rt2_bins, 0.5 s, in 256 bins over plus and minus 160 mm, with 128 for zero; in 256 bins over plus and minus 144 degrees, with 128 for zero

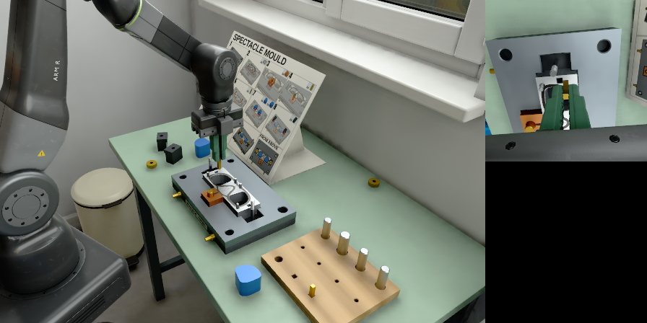R 473 -127 87, 0 0 -100, 91 -41 0, 6. Camera -166 -630 611, 69 47 -56, 56 -83 0

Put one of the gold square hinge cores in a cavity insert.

0 122 131 121 127 128 128 255
